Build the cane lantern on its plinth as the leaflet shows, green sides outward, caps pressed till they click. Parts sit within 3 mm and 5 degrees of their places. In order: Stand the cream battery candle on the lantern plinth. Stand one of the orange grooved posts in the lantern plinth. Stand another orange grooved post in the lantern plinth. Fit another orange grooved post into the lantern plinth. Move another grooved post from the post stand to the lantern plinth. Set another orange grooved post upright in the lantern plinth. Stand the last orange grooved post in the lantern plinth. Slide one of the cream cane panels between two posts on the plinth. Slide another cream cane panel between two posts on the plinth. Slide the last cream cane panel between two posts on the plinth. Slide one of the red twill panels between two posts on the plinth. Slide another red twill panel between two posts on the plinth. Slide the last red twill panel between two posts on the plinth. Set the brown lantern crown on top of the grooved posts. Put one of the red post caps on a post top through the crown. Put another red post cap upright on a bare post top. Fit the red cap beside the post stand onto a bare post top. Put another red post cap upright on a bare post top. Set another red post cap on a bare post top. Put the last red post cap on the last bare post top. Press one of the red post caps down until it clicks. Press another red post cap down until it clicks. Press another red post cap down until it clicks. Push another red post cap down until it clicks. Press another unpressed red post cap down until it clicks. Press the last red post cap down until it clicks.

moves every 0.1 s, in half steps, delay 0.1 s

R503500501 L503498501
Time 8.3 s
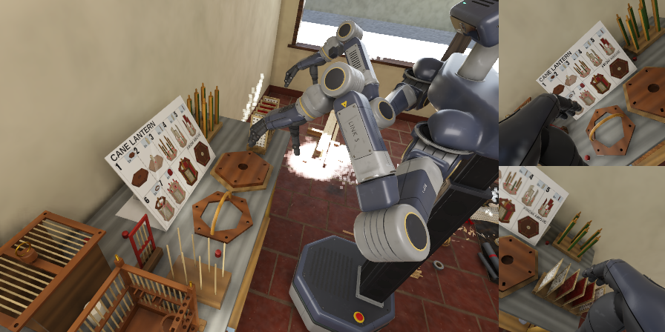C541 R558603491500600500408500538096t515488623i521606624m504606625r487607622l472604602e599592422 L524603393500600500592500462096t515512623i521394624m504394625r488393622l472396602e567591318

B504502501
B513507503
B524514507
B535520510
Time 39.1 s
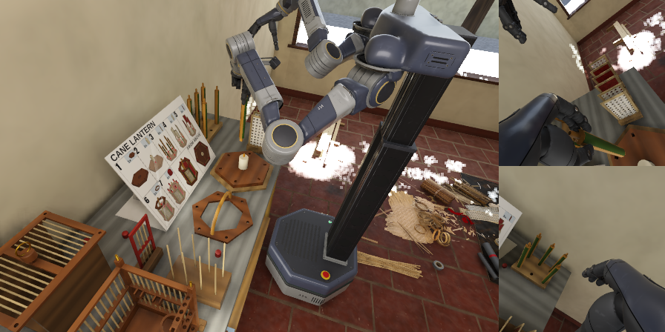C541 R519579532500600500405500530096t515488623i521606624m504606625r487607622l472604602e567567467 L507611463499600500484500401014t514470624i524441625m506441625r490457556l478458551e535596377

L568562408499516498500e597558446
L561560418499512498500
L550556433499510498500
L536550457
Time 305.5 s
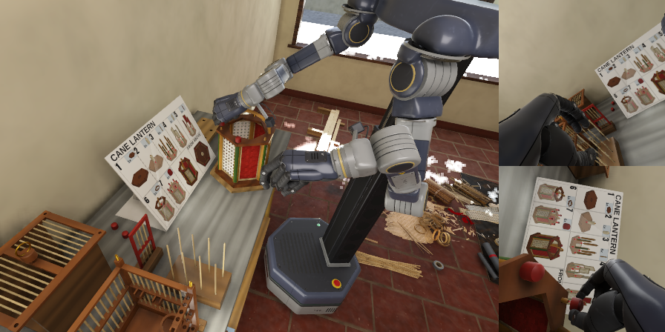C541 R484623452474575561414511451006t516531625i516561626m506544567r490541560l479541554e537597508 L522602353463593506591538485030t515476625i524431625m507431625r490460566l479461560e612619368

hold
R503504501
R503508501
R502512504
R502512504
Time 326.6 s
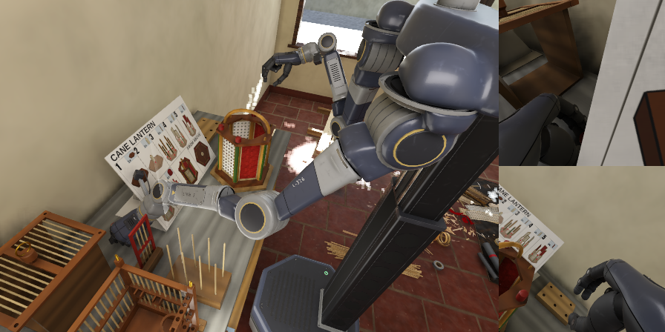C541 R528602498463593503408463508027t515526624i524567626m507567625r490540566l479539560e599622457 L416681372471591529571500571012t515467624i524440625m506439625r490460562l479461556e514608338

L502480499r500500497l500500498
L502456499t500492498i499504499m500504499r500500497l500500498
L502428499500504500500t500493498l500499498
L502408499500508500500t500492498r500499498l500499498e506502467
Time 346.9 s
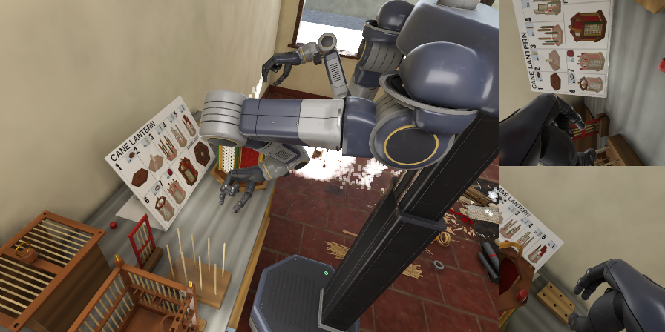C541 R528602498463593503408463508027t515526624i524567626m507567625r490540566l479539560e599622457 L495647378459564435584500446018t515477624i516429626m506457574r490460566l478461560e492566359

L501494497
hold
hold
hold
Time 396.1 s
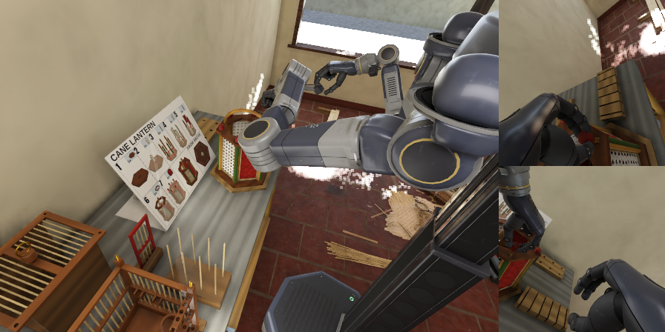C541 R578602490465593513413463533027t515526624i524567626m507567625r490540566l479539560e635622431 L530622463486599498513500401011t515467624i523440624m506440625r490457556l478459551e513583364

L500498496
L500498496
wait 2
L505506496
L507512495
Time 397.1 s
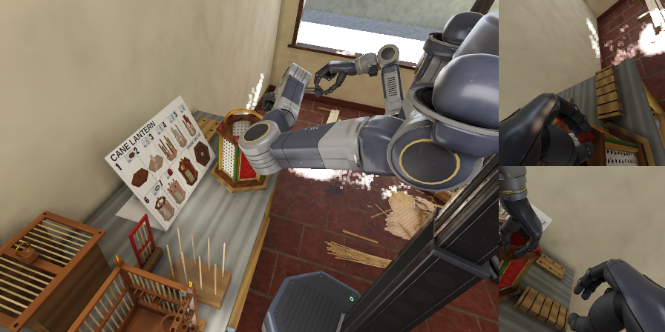C541 R578602490465593513413463533027t515526624i524567626m507567625r490540566l479539560e635622431 L531625462486599498513500401011t515466624i523440625m506440625r490457556l478459551e514585364

L500508496t500498499i500501499m500501499
L500504496t500501500i500500499m500499500
Lt500502500i500498499m500498500
Lt500503500i500497500m500497500
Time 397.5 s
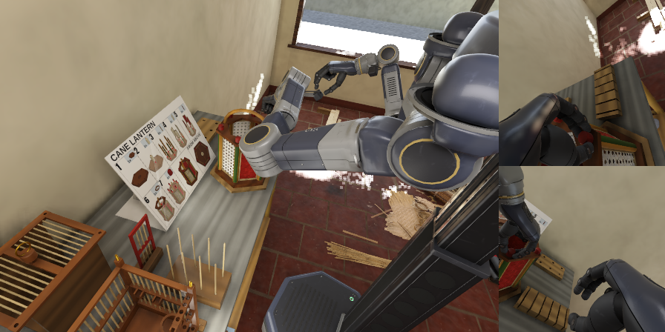C541 R578602490465593513413463533027t515526624i524567626m507567625r490540566l479539560e635622431 L531627462486599498513500401013t515467624i523439625m506439625r490457556l478459551e514586363

Lt500504500i500496500m500497500
hold
Li500499500
Lt500501500i500499500m500498500r500502504l500500503
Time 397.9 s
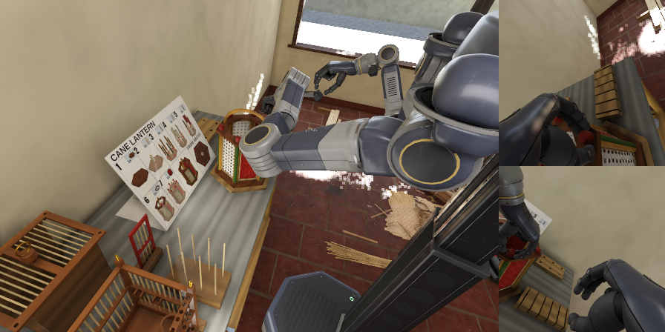C541 R578602490465593513413463533027t515526624i524567626m507567625r490540566l479539560e635622431 L531627462486599498513500401021t515472624i523435625m506435625r490457556l478459551e514586363

L501486497t500501500i500498500r500501504l500501503
L501464497t500502500r500502507l501502506e492480506
L501450497i500499501l500501503e489474509
L501452497i500499501r500500503l500500503e492478508
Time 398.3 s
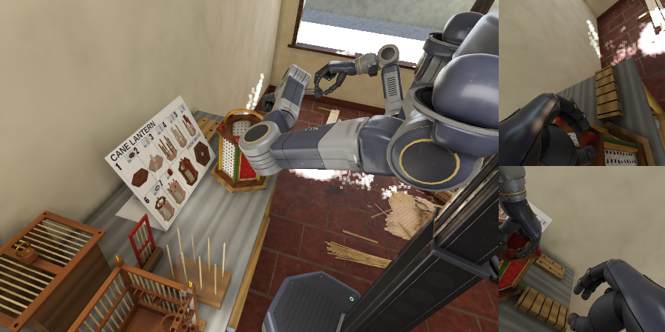C541 R578602490465593513413463533027t515526624i524567626m507567625r490540566l479539560e635622431 L531623462486599498513500401024t515473624i523433625m506433625r490459562l479460556e512583364

L501466497r500500502l500500502e496486506
Lr500500502e499492503
hold
Lr500500502l500500501
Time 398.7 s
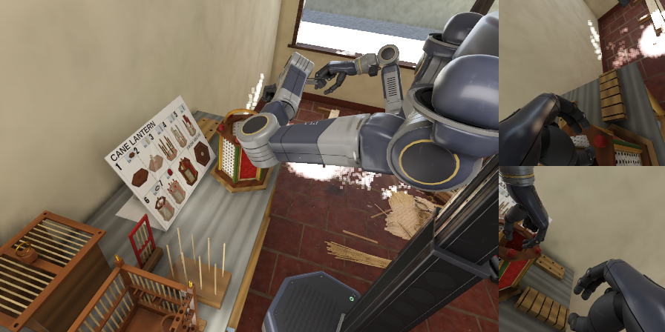C541 R578602490465593513413463533027t515526624i524567626m507567625r490540566l479539560e635622431 L531617462486599498513500401025t515474624i523433626m506433625r490459565l478460558e512581365

Lm501499501
hold
hold
Ll501501501
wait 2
Lt504498501i501496500
Lt528485498i502481501m500488503r500501504l500500501
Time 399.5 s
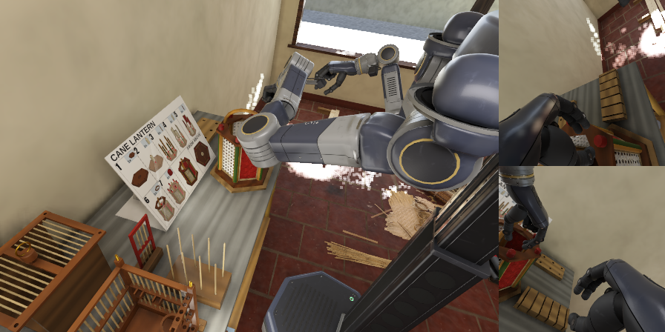C541 R578602490465593513413463533027t515526624i524567626m507567625r490540566l479539560e635622431 L531617462486599498513500401026t515474624i523433626m507432626r490459567l479461560e512581365

Lt547466485i503452492m500456502r498491534l499500513
Lt545450468i502435475m499437492r494449553l492478540
Lt519443457i501450474m498434474r493404529l483436536
L501498497t495455464i500478485m498459476r495413499l479423511
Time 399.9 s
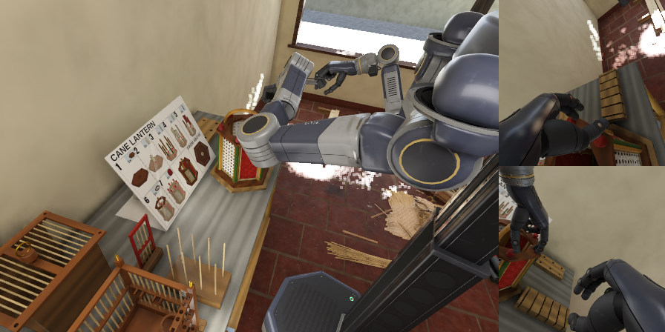C541 R578602490465593513413463533027t515526624i524567626m507567625r490540566l479539560e635622431 L531617462486599498513500401042t568433603i527373612m506378625r486431616l477452591e512581365

Lt488473477i500491491r498452482l487441485
Lt493491493i499499500m499497497l496476485
Lt498506505i493520516m499522515r500506504l500494495
Lt494522513i490554529m499570518r502547517l502516511
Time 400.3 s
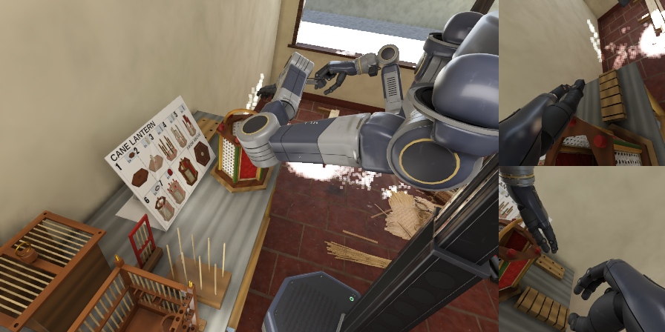C541 R578602490465593513413463533027t515526624i524567626m507567625r490540566l479539560e635622431 L531617462486599498513500401028t559398574i527359600m505349605r483362604l459381588e512581365

Lt484535512i493579521m501598485r506587496l511560512
Lt471543502i498569506m502577457r507583458l517578482
Lt472536494i500540497m502534457r504546451l514557459
Lt481523494m501507480r502511470l509520462
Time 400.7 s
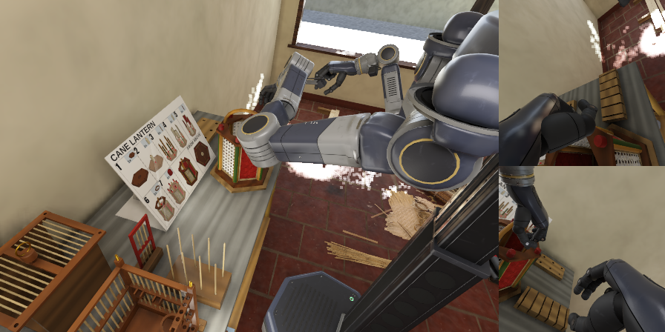C541 R578602490465593513413463533027t515526624i524567626m507567625r490540566l479539560e635622431 L531617462486599498513500401000t536438586i517444627m505454589r489457587l472455587e512581365

Lt490511498m501502493
Lt496502498i500502499m500500495r500500494
L498492490504498498500t498502499i500502499
L494476475507496497500
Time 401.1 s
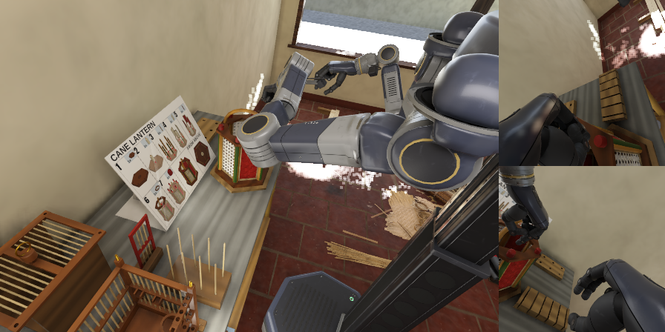C541 R578602490465593513413463533027t515526624i524567626m507567625r490540566l479539560e635622431 L531617462486599499514500401000t522455581i517451625m506456575r490460568l477462560e512581364

L486464456513492495500t499500499
L479460440522486491500
L473480427531482487500i500498501
L473514420536480487500e509584377
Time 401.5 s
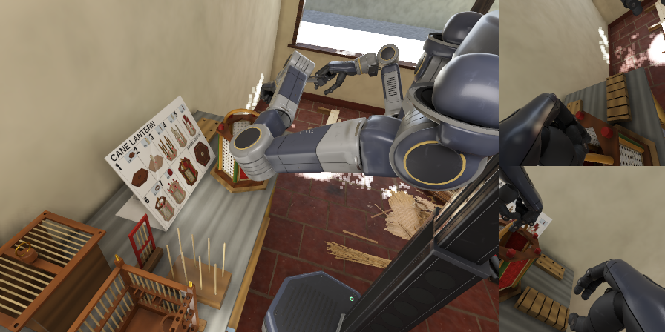C541 R578602490465593513413463533027t515526624i524567626m507567625r490540566l479539560e635622431 L527610453491599511522513403000t521456581i518454624m506456574r490460566l477462560e508589349

L478538429535480490500e532588380
L486546447525486494500
L492544466514492496500
L497534482506496498500
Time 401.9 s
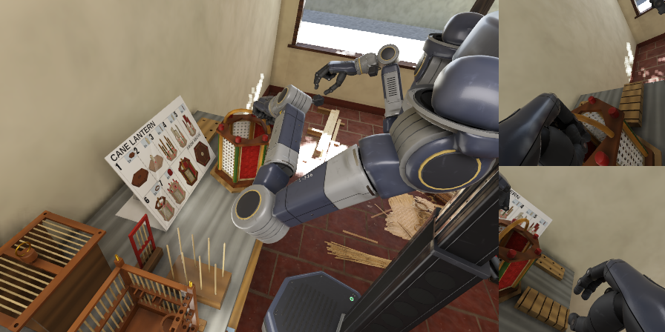C541 R578602490465593513413463533027t515526624i524567626m507567625r490540566l479539560e635622431 L523618440495595532535532412000t521456580i518452625m506456574r490460566l477462560e516605327

L499526492502498499500
L498522496
L501520497
L500520496
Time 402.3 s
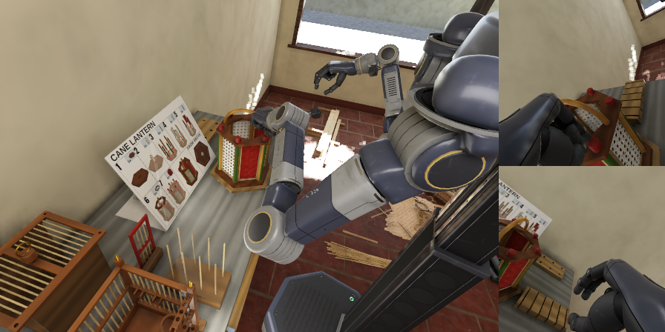C541 R578602490465593513413463533027t515526624i524567626m507567625r490540566l479539560e635622431 L522623439496594534537533413000t521456580i518452625m506456574r490460566l477462560e519608325

L500520496
L501528497
L501530497
Li500503499
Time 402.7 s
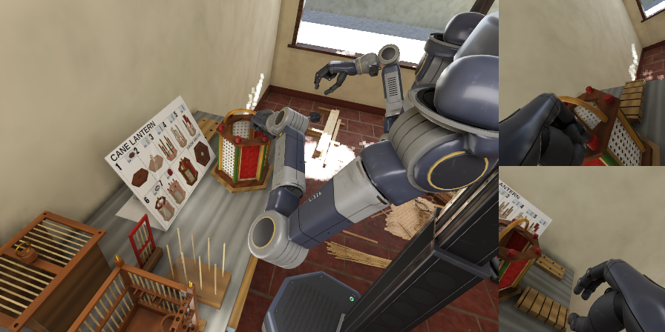C541 R578601490465593513413463533027t515526624i524567626m507567625r490540566l479539560e635622431 L522625439495593536536535414000t521456580i517450625m506456574r490460566l477462560e521609324

hold
hold
L499506498i500505498
L492484497e481484510
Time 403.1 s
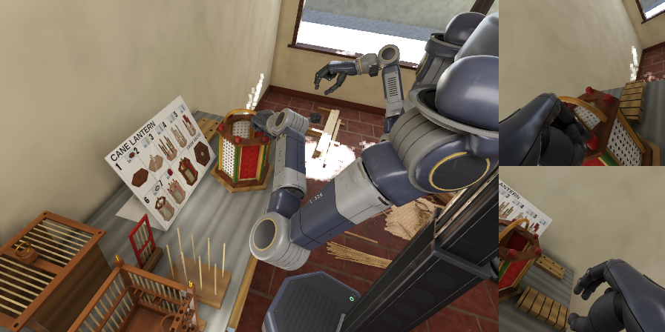C541 R578602490465593513413463533027t515526624i524567626m507567625r490540566l479539560e635622431 L522625439495593536536535414000t521456580i517450625m506456574r490460566l477462560e521609324

L462472492497490499500e478480505
L432468483500478500500i500501500e483486496
L418480476500470500500e495494493
L418494476500466500500i500498501e503500497
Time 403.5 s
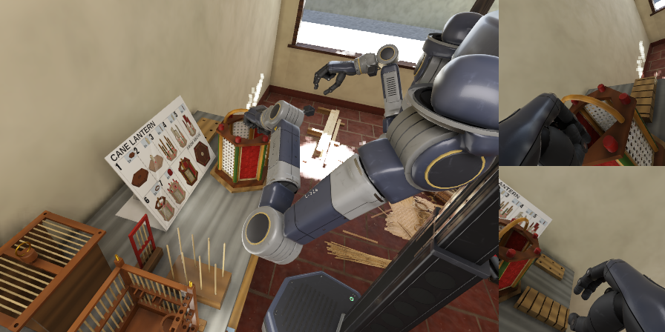C541 R577602490465593513413463533027t515526624i524567626m507567625r490540566l479539560e635622431 L514620437493594533543533416000t521456580i518454624m506456574r490460566l477462560e518607324

L436506482500476500500
L460514489501488502500
L482518494
L497520497
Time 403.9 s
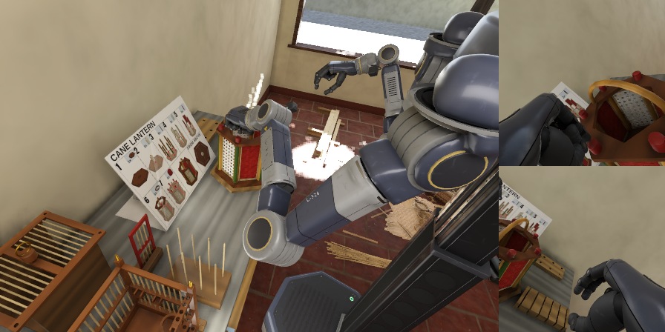C541 R578602490465593513413463533027t515526624i524567626m507567625r490540566l479539560e635622431 L500621433487594532557533425000t521456580i518452625m506456574r490460566l477462560e519607322

L501520497
L503520497
L503524497
L501532497
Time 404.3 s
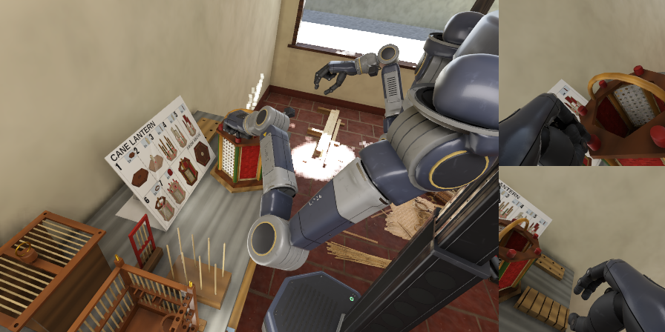C541 R578601490465593513413463533027t515526624i524567626m507567625r490540566l479539560e635622431 L499625433486593533557535426000t521456580i517451625m506456574r490460566l477462560e521609321

L502530499
hold
L500530500i500503499
Li500504499
hold
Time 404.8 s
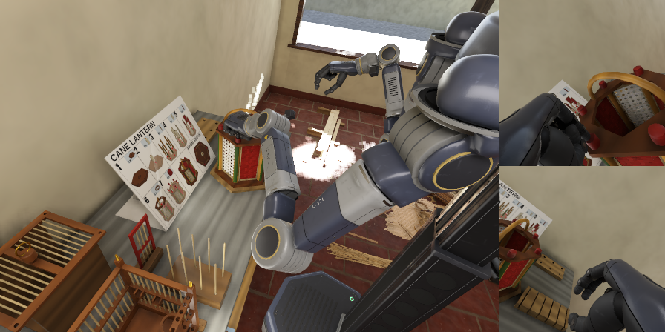C541 R578602490465593513413463533027t515526624i524567626m507567625r490540566l479539560e635622431 L499625433486593534557536426000t521456580i517451625m506456574r490460566l477462560e522610321

Li500504499
L501526497
L501506497
L495484504494498496500i500505498
L475472528497490497500e464470543
